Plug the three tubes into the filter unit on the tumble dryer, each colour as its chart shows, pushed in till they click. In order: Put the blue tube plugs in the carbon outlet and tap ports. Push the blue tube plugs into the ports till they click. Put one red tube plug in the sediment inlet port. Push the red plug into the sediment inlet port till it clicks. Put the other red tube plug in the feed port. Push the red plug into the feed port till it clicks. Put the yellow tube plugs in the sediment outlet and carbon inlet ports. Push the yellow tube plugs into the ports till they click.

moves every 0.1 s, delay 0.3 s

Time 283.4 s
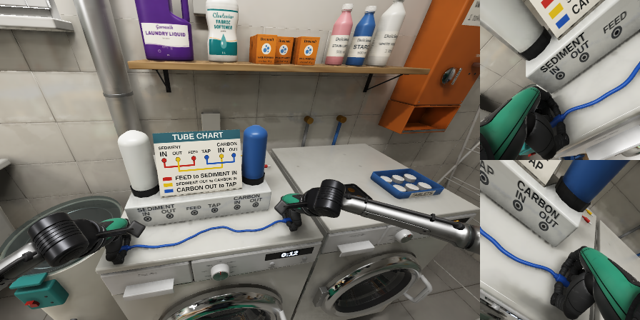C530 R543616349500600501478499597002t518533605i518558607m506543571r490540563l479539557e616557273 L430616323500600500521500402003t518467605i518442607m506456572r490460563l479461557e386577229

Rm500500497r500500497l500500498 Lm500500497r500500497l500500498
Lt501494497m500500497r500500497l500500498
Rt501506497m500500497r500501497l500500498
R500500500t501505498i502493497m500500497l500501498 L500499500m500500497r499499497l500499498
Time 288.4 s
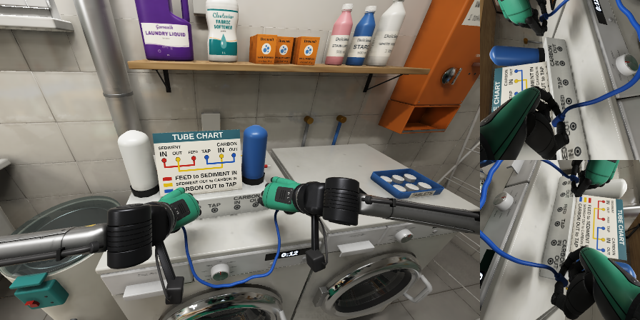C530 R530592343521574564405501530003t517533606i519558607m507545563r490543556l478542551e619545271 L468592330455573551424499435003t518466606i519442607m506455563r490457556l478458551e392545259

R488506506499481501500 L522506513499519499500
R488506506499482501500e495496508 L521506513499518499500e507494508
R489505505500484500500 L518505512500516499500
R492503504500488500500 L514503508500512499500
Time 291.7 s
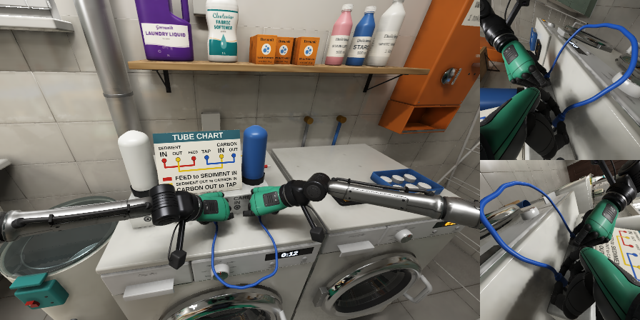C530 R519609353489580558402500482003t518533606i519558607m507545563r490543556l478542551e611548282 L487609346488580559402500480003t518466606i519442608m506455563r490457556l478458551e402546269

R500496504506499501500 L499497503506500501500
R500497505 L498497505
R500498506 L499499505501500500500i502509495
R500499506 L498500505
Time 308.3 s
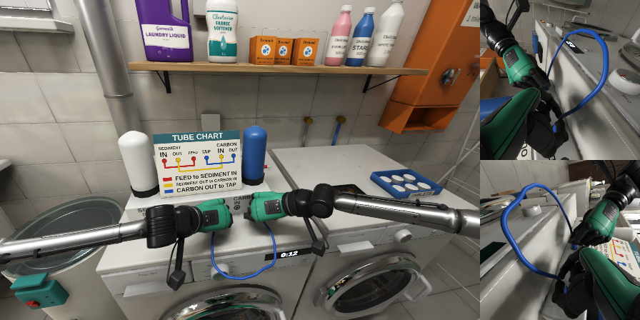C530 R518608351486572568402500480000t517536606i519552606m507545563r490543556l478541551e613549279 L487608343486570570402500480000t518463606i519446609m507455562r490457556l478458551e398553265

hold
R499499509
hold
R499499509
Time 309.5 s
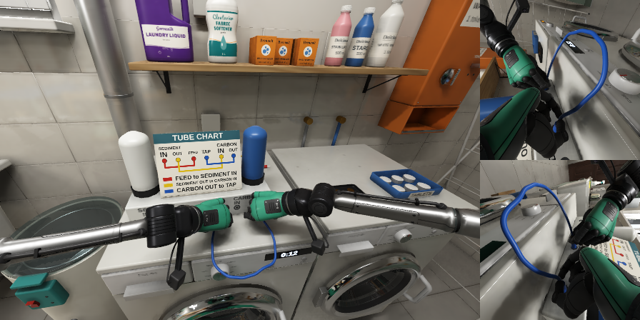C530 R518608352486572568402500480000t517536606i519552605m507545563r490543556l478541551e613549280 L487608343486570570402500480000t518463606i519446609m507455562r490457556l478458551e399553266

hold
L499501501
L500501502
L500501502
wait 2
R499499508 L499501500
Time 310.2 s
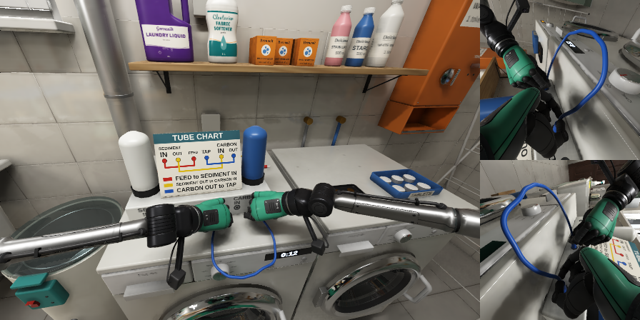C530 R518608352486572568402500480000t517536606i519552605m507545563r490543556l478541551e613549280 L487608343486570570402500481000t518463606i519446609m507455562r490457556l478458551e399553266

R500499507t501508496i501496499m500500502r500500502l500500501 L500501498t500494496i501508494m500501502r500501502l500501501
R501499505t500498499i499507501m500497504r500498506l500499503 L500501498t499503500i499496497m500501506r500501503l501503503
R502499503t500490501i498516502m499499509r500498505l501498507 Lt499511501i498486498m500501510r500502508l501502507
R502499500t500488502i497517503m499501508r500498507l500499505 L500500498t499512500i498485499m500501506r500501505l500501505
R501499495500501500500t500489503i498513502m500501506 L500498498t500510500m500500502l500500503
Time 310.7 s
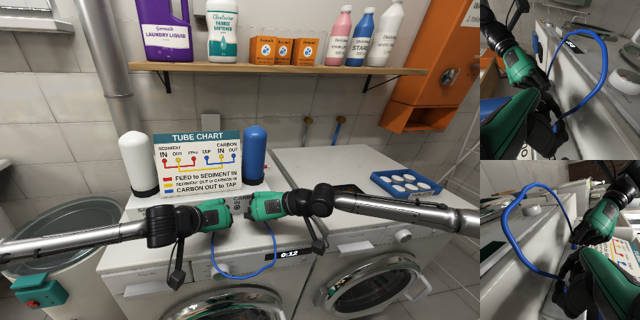C530 R518608352486571569402500480000t518535605i519555605m507543566r490541560l478541553e613549279 L487608343486571569402500480000t517464606i518443608m507456566r490458558l479460553e399553265

R502494492499503501500t500496500i499504501m500500503r500500504l500500502 L500493497499498499500t500504500m500500503r500500502l500500502
R502488492498505502500 L500488495498495497500i500499500
R503482492496508503500i500499500m500500501 L500482493497491495500i500501500r500500502
R503477492495510503500l501500501 L499477492496489494500r500500502l500500501
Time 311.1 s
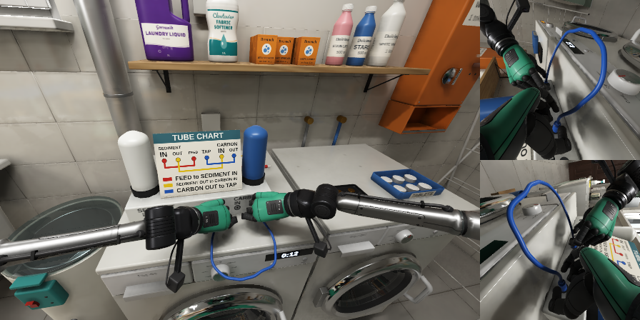C530 R519607350487571569402500482018t517524608i517570608m506544573r490540565l478540557e615549277 L487607341486571569402500480017t517475606i517430608m507456571r490459563l478461557e398553264

R504474492494512504500 L492475491495488493500
R506474492493514505500 L483474489495487492500
R509475493492515505500 L472474486495485492500
R511475494492516505500 L463475484494484491500
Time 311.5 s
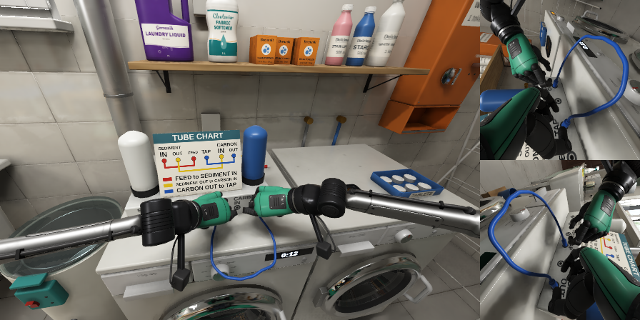C530 R521599347493575565400494496018t517524607i517570608m506544574r490541566l479540559e617547273 L486598338483576562406507465017t517476606i517431608m507456574r490459565l478461559e396552263

R513475494492517505500 L457475484494483491500e475487468
R514475494492517505500 L456475485493483491500e476485466
R514475495492517505500 L456475484493484491500e479487464
R513476495492516505500 L456476484493484490500e481489462
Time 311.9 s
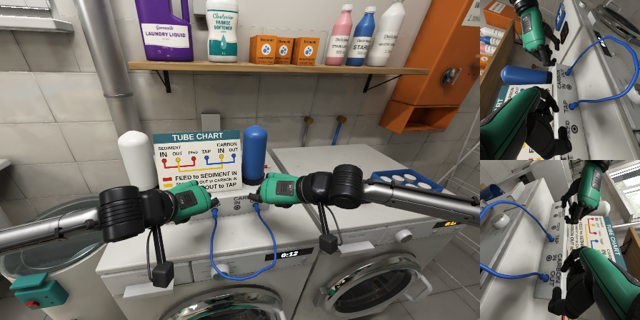C530 R527587343502583556404487524018t517524607i517570608m506544574r490541566l479540559e620545269 L469587331480584550420516442017t517476606i517431608m507456574r490459566l478461559e387548252

R513476495492516505500 L455476484494483491500e484489462
R514476496492517505500 L455476485493483491500e486489461
R513476501492517505500 L455476488493484490500
R511477507492516505500 L454477493493484490500
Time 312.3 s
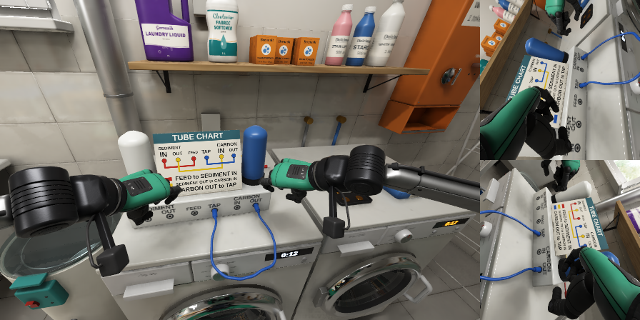C530 R533577341507589544414483548018t517524607i517570608m506544574r490541566l479540559e622542265 L451577323482591538439520423017t517476606i517431608m507456574r490459566l478461559e378543236

R509480518492516505500 L453479501493483491500
R507481528492517505500 L453480509493483491500
R506482534492517505500 L452482513494484491500
R506482536492517505500 L452482514494484491500
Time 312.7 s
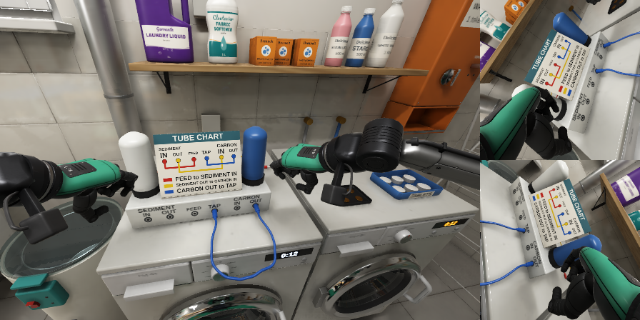C530 R537568345509594532429484569018t517524607i517570608m506544574r490541566l479540559e621540268 L431568322488596525462519409017t517476606i517431608m507456574r490459566l478461559e375541223

R506481535492517505500e482490525 L451482514494483491500
R505482535493516505500e481490524 L452481514494483491500
R505481536493516505500 L452482513494484491500
R505483536493517505500 L453483513494484491500e502493512
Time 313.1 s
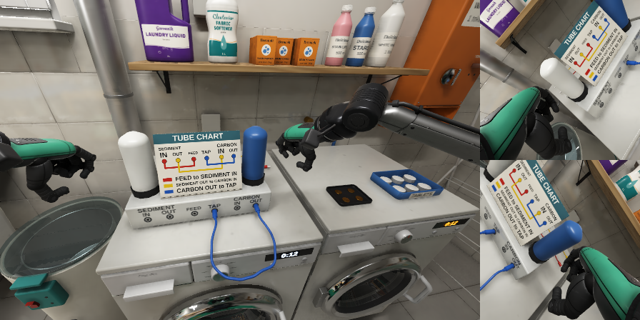C530 R539562357508598519447488584018t517524607i517570608m506544574r490541566l479540559e614538278 L414562326496599515484514402017t517476606i517431608m507456574r490459566l478461559e375539221

R506482535493516505500 L454482514494484492500
R505484531494515505500 L458484512495485492500
R504488523496511503500 L468488509496489494500
R503492516498507502500 L479492505497493497500
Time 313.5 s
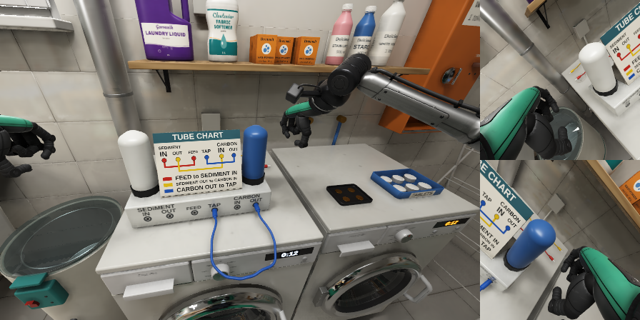C530 R542554372503600506469495595018t517524607i517570608m506544574r490541566l479540559e605534288 L394554331507600506509506401017t517476606i517431608m507456574r490459566l478461559e376536226

R502495508499504501500 L490496502499496499500
hold
L500499500
hold
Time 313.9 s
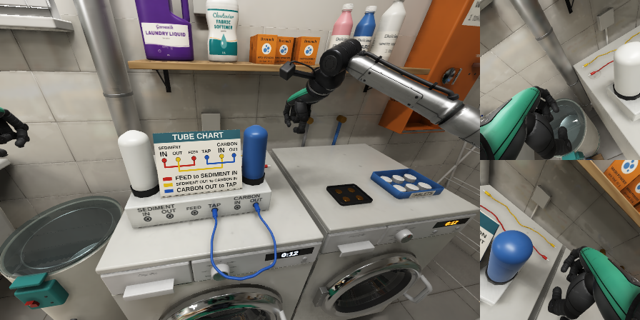C530 R543550379500600501481499598018t517524607i517570608m506544574r490541566l479540559e598532293 L385550334513599503521500402017t517476606i517431608m507456574r490459566l478461559e377535230

R500501500 L500500500
R500506500e499512503 L500506501e500510503
R500514501e497528507 L500514501499500500500e499524507
R499523502499500500500e496540510 L500523501e499535509
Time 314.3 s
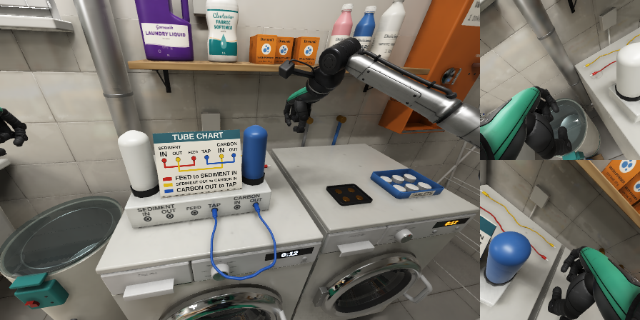C530 R543551379500600501481499598018t517524607i517570608m506544574r490541566l479540559e598532293 L385550334513599503521500402017t517476606i517431608m507456574r490459566l478461559e377535231

R499529502e496545511 L500529502e498539508
R500526502e497542509 L500527502e498537507
R501522500e498536508 L500522500e498532507
R501518499e498532508 L500517499e498529507
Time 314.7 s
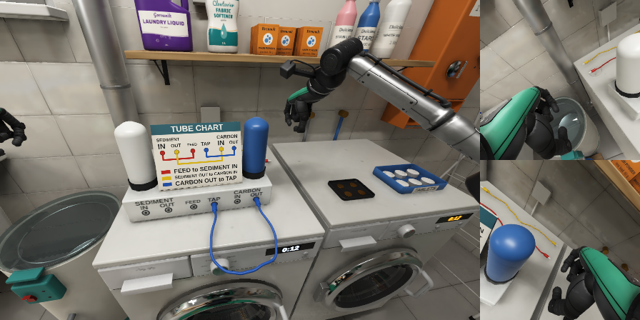C532 R543552376500600500481500598018t517524607i517570608m506544574r490541566l479540559e598539293 L385552332513599502521499402017t517476606i517431608m507456574r490459566l478461559e377540230

R500519499e497534509 L500518499e498531508
R500520500e496536510 L500520500e498533508
R500521500e495537510 L500521500e499535509
R500517499e494535510 L501517499e499533509
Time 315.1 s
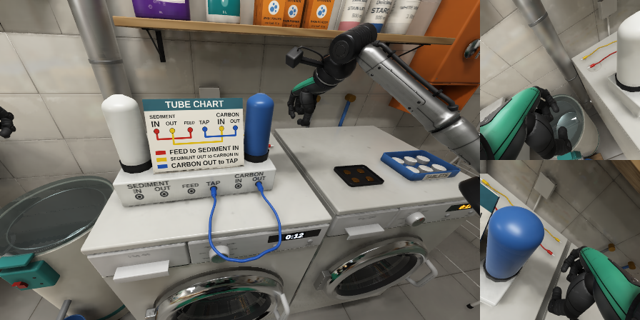C535 R545549370500600500481500598018t517524607i517570608m506544574r490541566l479540559e598541290 L387549326513599503521500402017t517476606i517431608m507456574r490459566l478461559e377541227

R500509497e493531511 L501510498e500530512
R501501497501500500500e492523510 L501501497e501523512
Re494511506 Le501511507
R500497499
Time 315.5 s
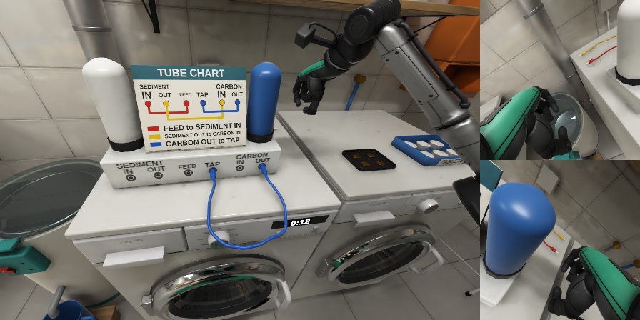C538 R547544364500600500482500598018t517524607i517570608m506544574r490541566l479540559e598544288 L388544320513599502520500402017t517476606i517431608m507456574r490459566l478461559e378543226

hold
hold
hold
B505499497
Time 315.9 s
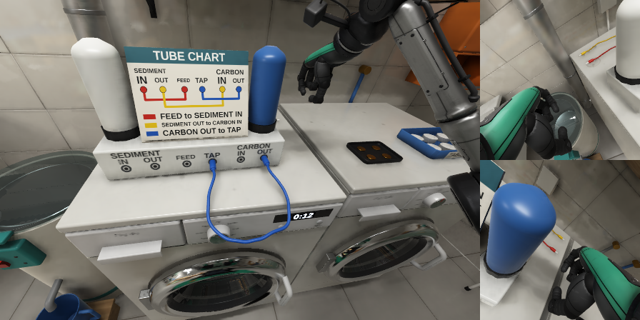C538 R547542363500600501481499598018t517524607i517570608m506544574r490541566l479540559e596546289 L388542320513599503520500402017t517476606i517431608m507456574r490459566l478461559e379545227

L500500500501500500500 B512497491
B520496484
B525495481
B526495481
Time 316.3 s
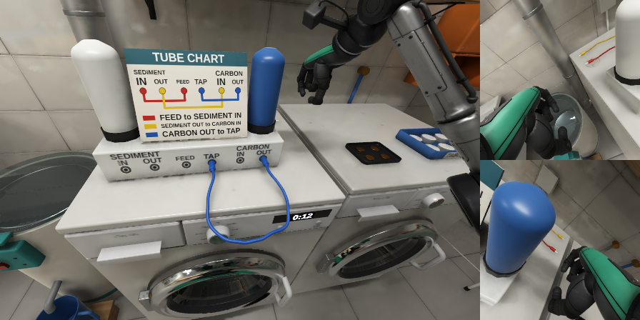C538 R547542363500600502481498598018t517524607i517570608m506544574r490541566l479540559e596546290 L388542320513599503520501402017t517476606i517431608m507456574r490459566l478461559e379545228

B522495484
B514497489
hold
hold
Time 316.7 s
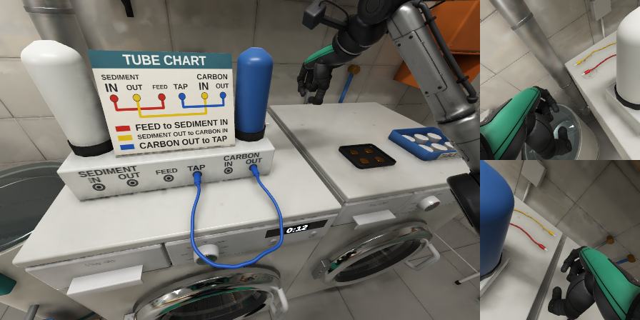C539 R547543363500600501481499598018t517524607i517570608m506544574r490541566l479540559e596546288 L388542319513599503520500402017t517476606i517431608m507456574r490459566l478461559e378545225

hold
hold
hold
hold
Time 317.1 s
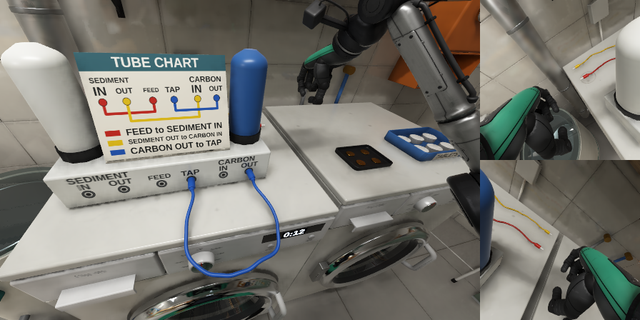C538 R547542363500600501481499598018t517524607i517570608m506544574r490541566l479540559e596546290 L388542320513599503520501402017t517476606i517431608m507456574r490459566l478461559e379545227

hold
R498502505 L499503506
R495507514 L499508515
R490514526 L498514528
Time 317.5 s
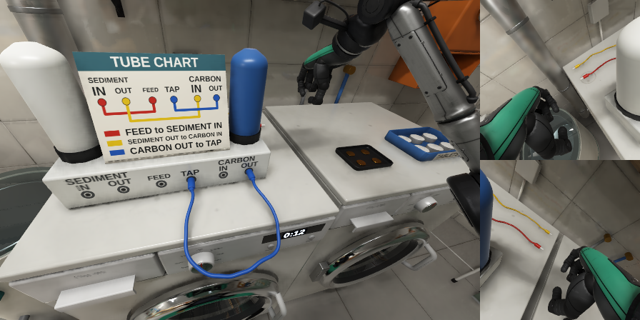C538 R547542363500600501481499598018t517524607i517570608m506544574r490541566l479540559e596546289 L388542320513599503520500402017t517476606i517431608m507456574r490459566l478461559e378545227

R487519535500499500500 L497519537
R484521541500499500500 L497522544
R484522543 L497524546
R484522543500499500500 L498523547
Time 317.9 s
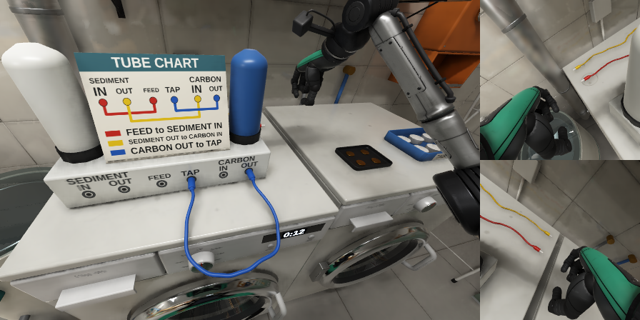C538 R543547373500600500481499598018t517524607i517570608m506544574r490541566l479540559e590546293 L388547330514599503520500402017t517476606i517431608m507456574r490459566l478461559e382547235

R484523540 L501523546501500500500
R483521533 L509522543
R482521524 L517521540501500501500
R481519515 L527519536
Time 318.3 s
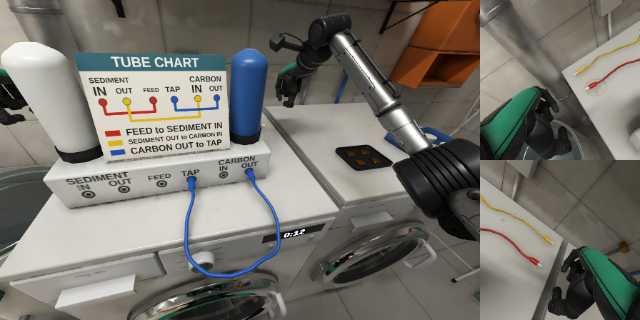C538 R537557390500600499480501598018t517524607i517570608m506544574r490541566l479540559e575544298 L387557349514599502520499402017t517476606i517431608m507456574r490459566l478461559e390547249

R481518508 L535518533
R482518504 L538518531
R483519503 L536518529
R486520503 L529518524
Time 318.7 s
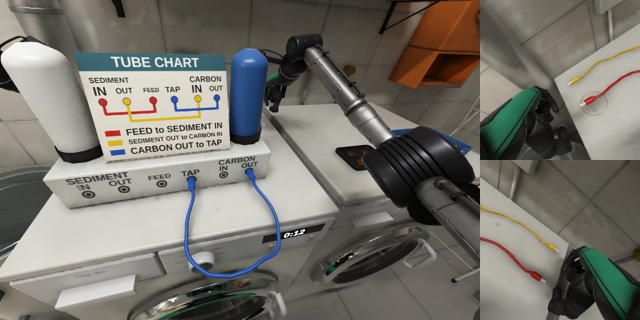C538 R528566398500600499480500598018t517524607i517570608m506544574r490541566l479540559e565543300 L400566367514599502519500402017t517476606i517431608m507456574r490459566l478461559e401547261

R490519502 L521518517
R494515501 L511515509
R497510500 L504511503
R499505499 L501505500
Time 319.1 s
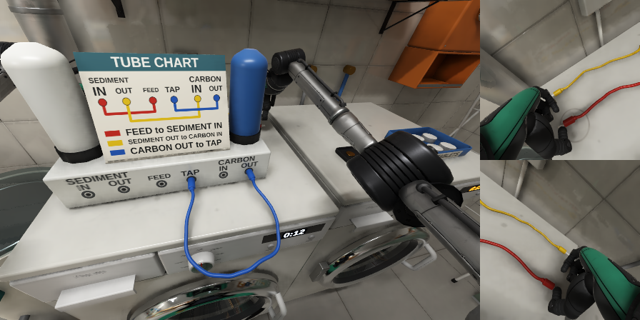C538 R523574399500600500480500598018t517524607i517570608m506544574r490541566l479540559e561546300 L410573375514599503520500402017t517476606i517431608m507456574r490459566l478461559e411547268

R500501499
hold
L500500500
L500500500
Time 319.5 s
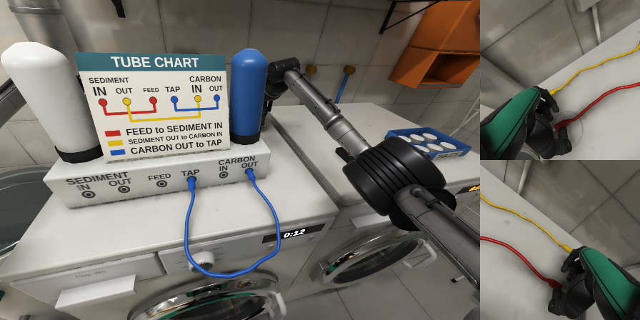C538 R522577399500600500480500598018t517524607i517570608m506544574r490541566l479540559e561547300 L411576376513599503520500402017t517476606i517431608m507456574r490459566l478461559e411549268

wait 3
R501499500 L500498500
hold
L501499499
hold
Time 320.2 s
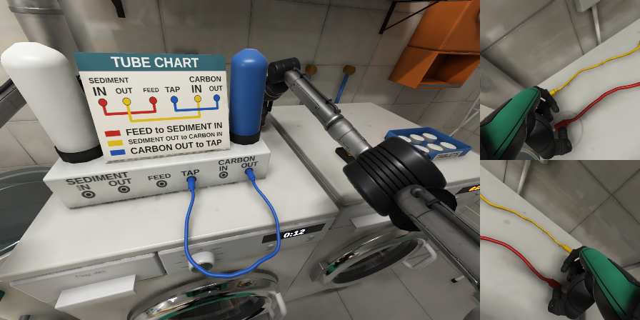C538 R523577399500600500480500598018t517524607i517570608m506544574r490541566l479540559e561547300 L411576376513599503520500402017t517476606i517431608m507456574r490459566l478461559e411549268

hold
R500500499 L500501500
R500503499 L500503499
R500507498 L500506498
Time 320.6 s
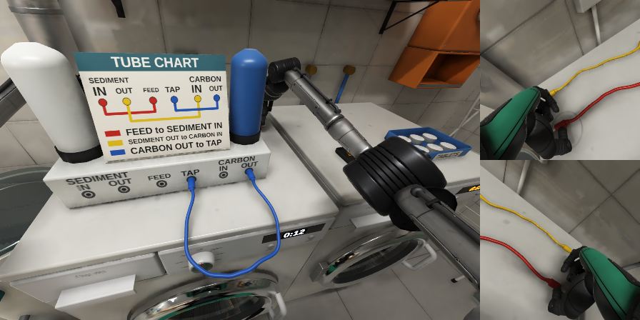C538 R523577399500600500480500598018t517524607i517570608m506544574r490541566l479540559e561547300 L411576376513599503520500402017t517476606i517431608m507456574r490459566l478461559e411549268

R500510498 L499509498500501500500
R500512498 L500511499
R500512499 L500510499
R500509500 L500507499
